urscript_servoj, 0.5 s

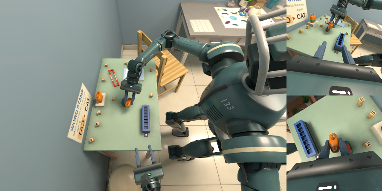R joints 78 41 -82 98 -84 57 -25, 508 -59 76, 15 59 -80, 97 -24 1, 28. L joints 14 72 -22 113 -41 49 -75, 415 201 128, 24 -93 -28, -97 -25 1, 49. Torso joints 310. Base. Camera 429 281 744, 0 -50 -86, -100 -4 3
servoj([1.3683, 0.7179, -1.4359, 1.7018, -1.4705, 0.9869, -0.4350]) # right
rq_move(191) # right
servoj([0.2442, 1.2636, -0.3872, 1.9780, -0.7083, 0.8501, -1.3004]) # left
rq_move(142) # left
set_torso([0.310])
set_base([0.000, 0.000, 0.0000])

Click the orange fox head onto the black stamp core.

servoj([1.3293, 0.7452, -1.4092, 1.6788, -1.3621, 1.0496, -0.6738]) # right
rq_move(255) # right
